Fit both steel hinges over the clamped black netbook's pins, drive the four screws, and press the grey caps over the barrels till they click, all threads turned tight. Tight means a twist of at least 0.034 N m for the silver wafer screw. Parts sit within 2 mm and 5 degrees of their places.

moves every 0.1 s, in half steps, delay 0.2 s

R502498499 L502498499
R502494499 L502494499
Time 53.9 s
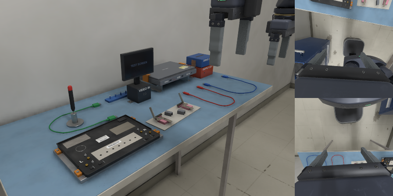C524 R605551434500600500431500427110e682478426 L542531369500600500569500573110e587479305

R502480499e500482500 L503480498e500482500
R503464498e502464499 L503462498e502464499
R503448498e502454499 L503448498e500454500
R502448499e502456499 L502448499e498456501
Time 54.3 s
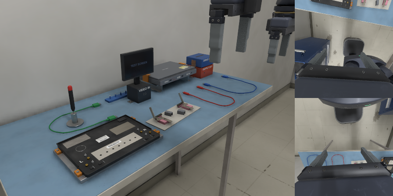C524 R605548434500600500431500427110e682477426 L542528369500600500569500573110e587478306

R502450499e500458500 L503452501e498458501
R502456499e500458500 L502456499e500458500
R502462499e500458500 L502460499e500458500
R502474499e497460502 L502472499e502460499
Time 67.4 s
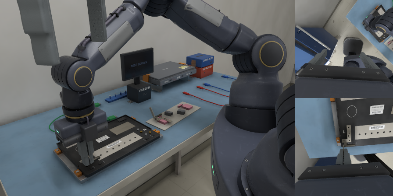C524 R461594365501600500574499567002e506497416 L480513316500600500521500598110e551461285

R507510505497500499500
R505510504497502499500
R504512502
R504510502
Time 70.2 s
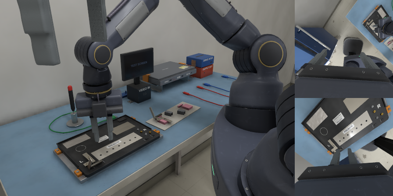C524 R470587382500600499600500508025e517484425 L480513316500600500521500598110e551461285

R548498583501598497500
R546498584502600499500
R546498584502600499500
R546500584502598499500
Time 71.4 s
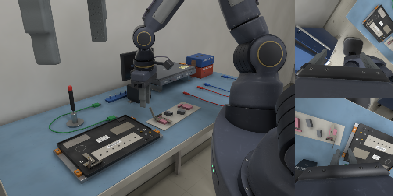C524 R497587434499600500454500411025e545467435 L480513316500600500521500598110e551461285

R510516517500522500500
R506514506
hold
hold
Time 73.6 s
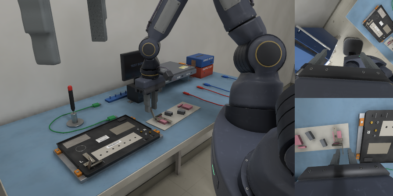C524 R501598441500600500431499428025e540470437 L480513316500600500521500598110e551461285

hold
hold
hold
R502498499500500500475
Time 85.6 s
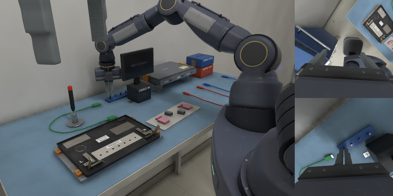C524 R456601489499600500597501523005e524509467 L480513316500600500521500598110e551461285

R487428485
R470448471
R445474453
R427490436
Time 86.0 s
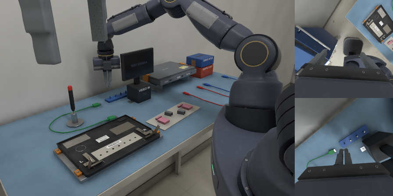C524 R455588488499600500597501523005e526503465 L480513316500600500521500598110e551461285

R419500427500502500500
R428500426500508500500
R459498429500522500500
R494498430500540500500
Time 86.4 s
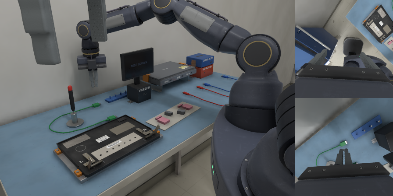C524 R441585475500600500597500523005e515509457 L480513316500600500521500598110e551461285

R535496429501562502500
R567498425500582500500
R585498426500592500500
R590498423497598499500
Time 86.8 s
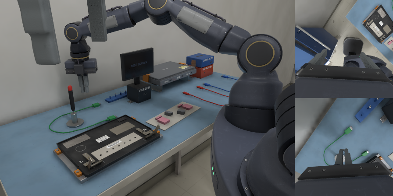C524 R438586460500600500600500495005e513505451 L480513316500600500521500598110e551461285

R594498423499600498500
R595498425499598498500
R593500426499598498500
R594500427499598498500
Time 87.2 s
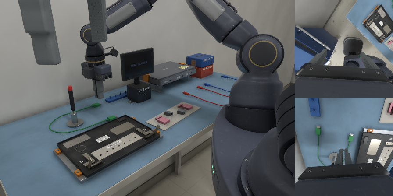C524 R456585445499600500574501432005e524486445 L480513316500600500521500598110e551461285

R596500427500598500500
R596498427500598500500
R594498427499598498500
R590500432499592498500
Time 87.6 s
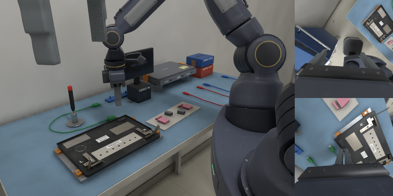C524 R476586429500600501512501401005e533473435 L480513316500600500521500598110e551461285

R579508441500580500500
R560518456500560500500
R536538475499536498500
R518554487499518498500
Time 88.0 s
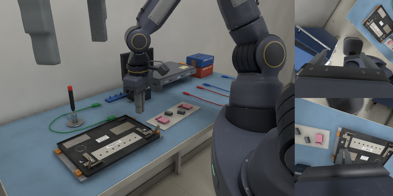C524 R494586415500600501449501414005e542466424 L480513316500600500521500598110e551461285

R507546496500506500500
R503528498
R503510501
R503502501
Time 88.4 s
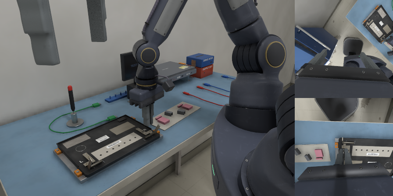C524 R499595412501600501434501425005e536468419 L479513316500600500521500598110e551461285

hold
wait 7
R501500502
hold
hold
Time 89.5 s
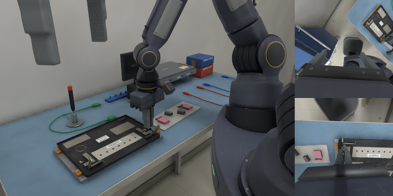C524 R499597412500600501435501424005e535469418 L480513316500600500521500598110e551461285

R503498501
R503500501
R503504501
R503510501
R502514503
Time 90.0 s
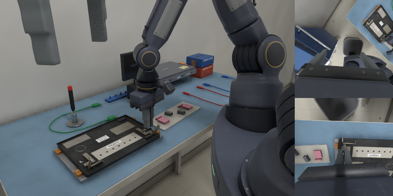C524 R499597412500600501435501424005e535469419 L480513316500600500521500598110e551461285

R502514503
R501512502
R503508501
R503506501
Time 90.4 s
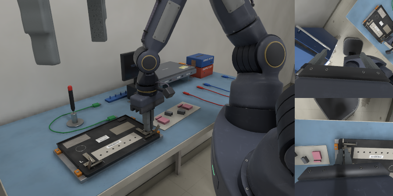C524 R499600412501600501435501424005e532470418 L480513316500600500521500598110e551461285

R503502501500502500500
R503502501500510500500
R504502502500520500500
R504502502500542500500
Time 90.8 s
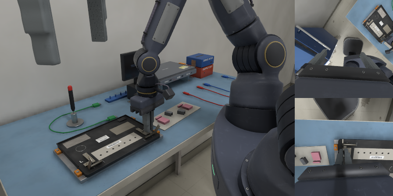C524 R499601412500600500434500425005e531471418 L480513316500600500521500598110e551461285

R505502504500562500500
R506502503500574500500
R505502501500574500500e499500478
R505502501502556499500
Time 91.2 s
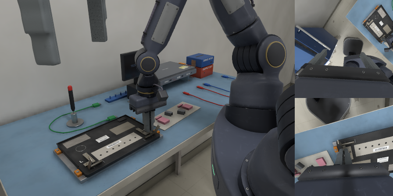C524 R499601413500600500413500451005e531471416 L480513316500600500521500598110e551461285

R503502501502534499500
R503502501500516500500
hold
hold
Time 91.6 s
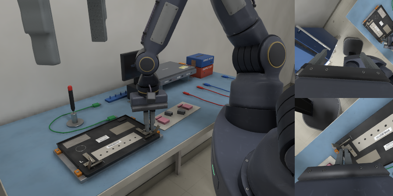C524 R500601413501600500401501484005e531471412 L480513316500600500521500598110e551461285

R503502501501500502510
R503502501501500502508
hold
hold
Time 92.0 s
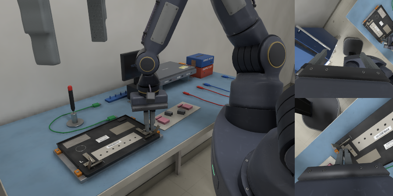C524 R500601413500600500401500485005e532471412 L480513316500600500521500598110e551461285

hold
hold
hold
hold
hold
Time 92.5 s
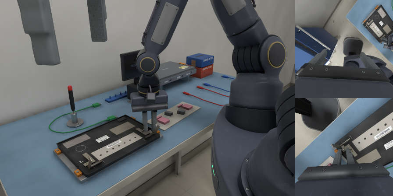C524 R500601413500600500401500485015e531471411 L480513316500600500521500598110e551461285

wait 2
R500490500
R500478500500500500503
R503452501
R503434501500498500500
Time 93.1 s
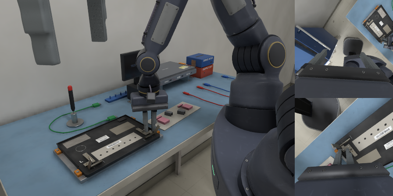C524 R500600413500600500401500485013e532470411 L480513316500600500521500598110e551461285

R497434506500490500500
R487452514500480500500
R468474528500456500500
R452490541500432500500
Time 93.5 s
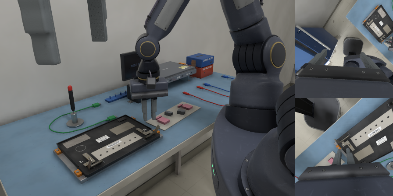C524 R499589413500600500402500482016e542464413 L480513316500600500521500598110e551461285

R442500552499418498500
R438500556500410500500
R434498558500406500500
R436498557500406500500
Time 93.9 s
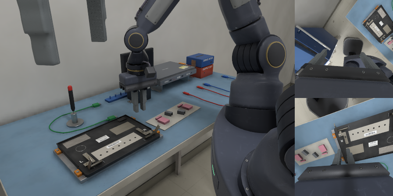C524 R490586421500600500418500442016e540466422 L480513316500600500521500598110e551461285

R434500558500402500500
R434500558500404500500
R434500558498404501500
R435500556498406501500
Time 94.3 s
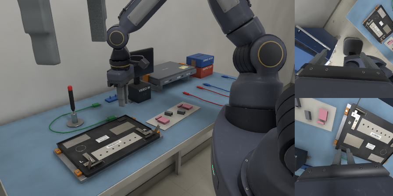C524 R476586433501600500474500404016e533473433 L480513316500600500521500598110e551461285

R435498556501406502500
R435498556501406502500
R434498558501402502500
R434500558498404501500
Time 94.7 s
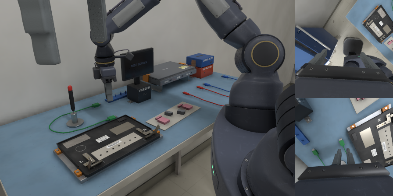C524 R461586445501600500541500409016e526483443 L480513316500600500521500598110e551461285

R434500558498404501500
R440500560501406502500
R455504567501410502500
R475508577501418502500
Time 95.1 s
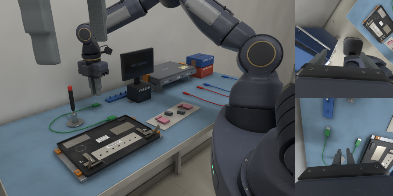C524 R447586457501600499590499456016e518496450 L480513316500600500521500598110e551461285

R508514586499436503500
R538518587501456502500
R561520583501476502500
R572520574
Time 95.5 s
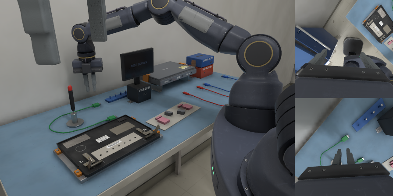C524 R441588473501600499599499512016e515508457 L480513316500600500521500598110e551461285

R577522571
R577522566
R568518558
R554512545
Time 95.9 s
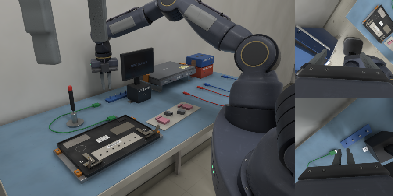C524 R455593489500600500597500523016e525506466 L480513316500600500521500598110e551461285

R534508527
R518504515
hold
hold
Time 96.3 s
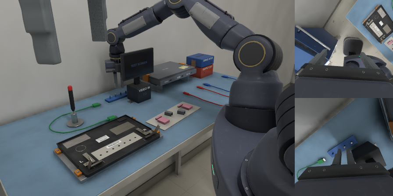C524 R466596500500600500597500523016e532504472 L480513317500600500521500598110e551461285

hold
R503498498
hold
R502498499
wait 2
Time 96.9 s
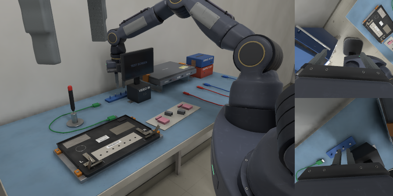C524 R467596500500600500597500523016e532504472 L480513316500600500521500598110e551461285

hold
hold
hold
R502498496
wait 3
R500502500
R499510498
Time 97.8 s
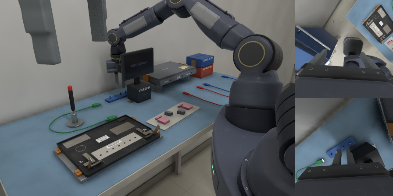C524 R467596500500600500597500523016e532504472 L480513316500600500521500598110e551461285

R499518498
R501520497
R502516499
R502510499
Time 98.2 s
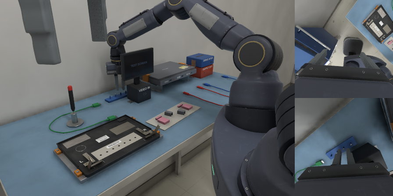C524 R467599500500600500597500523016e532505472 L480513316500600500521500598110e551461285

R502506499
R502504499
hold
hold
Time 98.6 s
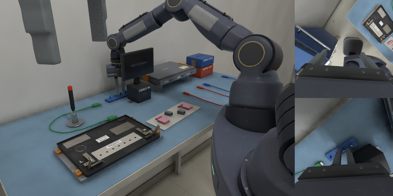C524 R467602500500600500597500523016e531507472 L480513316500600500521500598110e551461285

R502496499500500500484
hold
hold
hold
hold
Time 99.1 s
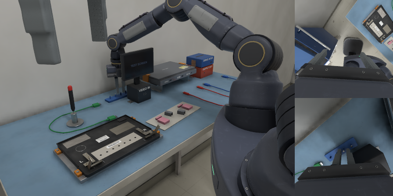C524 R467602500500600500597500523009e531507473 L480513316500600500521500598110e551461285

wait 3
R502488499
R502474499
R501446497
R497426495
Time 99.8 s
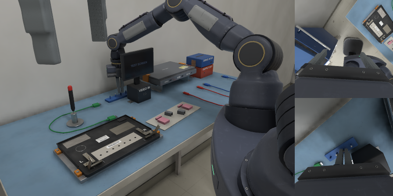C524 R467601500500600500597500523005e531507472 L480513316500600500521500598110e551461285

R484428484
R468450468
R447476447
R428490431
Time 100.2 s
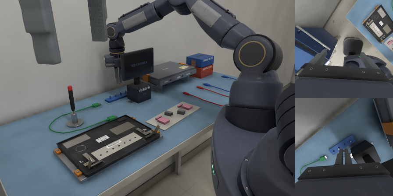C524 R465588499500600500597500523005e533501470 L480513316500600500521500598110e551461285

R420498424
R419500419
R428500414500510500500
R444498406500522500500
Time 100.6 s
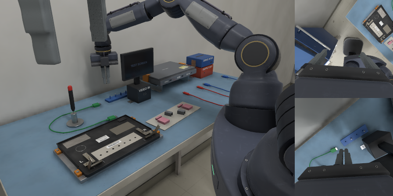C524 R451585486500600500597500523005e523504463 L480513316500600500521500598110e551461285

R481498394501544502500
R520498390501566502500
R561496394500584500500
R587498402500594500500
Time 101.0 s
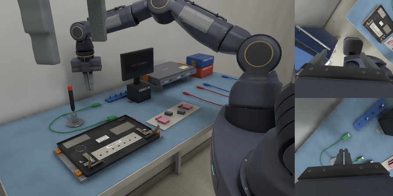C524 R440586466500600500600500506005e515505453 L480513316500600500521500598110e551461285

R602498405500600500500
R604498408497598499500
R608500406497600499500
R607500409499600498500
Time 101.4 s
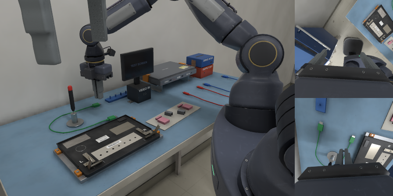C524 R456586445499600501583501445005e523487446 L480513316500600500521500598110e551461285

R605498410499598498500
R598500414499594498500
R586508425499580498500
R567518443500562500500
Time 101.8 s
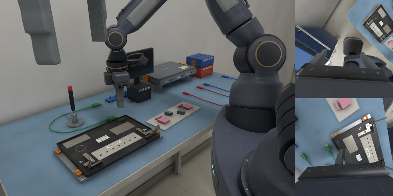C524 R478586426499600500526500403005e534473434 L480513316500600500521500598110e551461285

R541538467500538500500
R521552484499520498500
R509546495
R504528500500502500500
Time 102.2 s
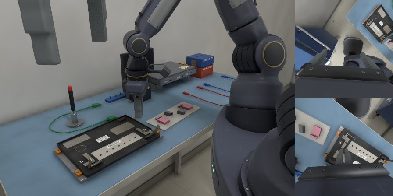C524 R492590413500600500480500402005e537468425 L480513316500600500521500598110e551461285

R503510501
hold
R500498500
hold
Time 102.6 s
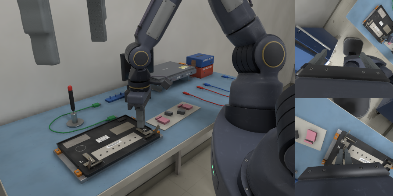C524 R493597413500600500477500403005e532471423 L480513316500600500521500598110e551461285

hold
hold
hold
R501500502
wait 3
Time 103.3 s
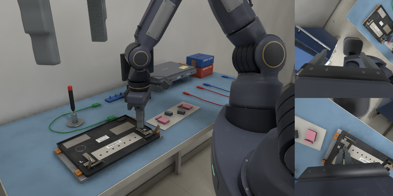C524 R493597413500600500477500403005e532471423 L480513316500600500521500598110e551461285

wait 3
R502504499
R502510499
R502512499
R502512499
R502510499
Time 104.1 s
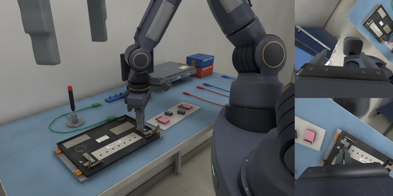C524 R493598413500600500477500403005e531472423 L480513316500600500521500598110e551461285

R501508502
R501504502
R502502499500502500500
R503500501500512500500
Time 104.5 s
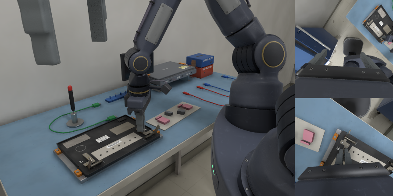C524 R492601412500600500477500403005e529473422 L480513316500600500521500598110e551461285

R503500501500526500500
R503500501500552500500
R503500501500576500500
R503500501501590502500
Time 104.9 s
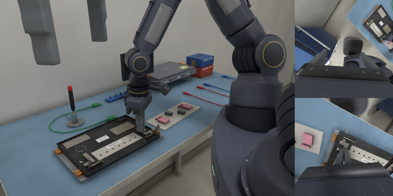C524 R492601413500600500464500407005e529473421 L480513316500600500521500598110e551461285

R503500501501590502500
R503502501500590500500
R503502501500586500500
R503502501500566500500
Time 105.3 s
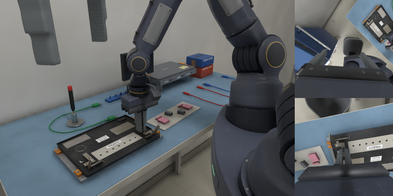C524 R493600413500600500416500446005e529472414 L480513316500600500521500598110e551461285

R503502501500540500500
R501502502500520500500
hold
hold
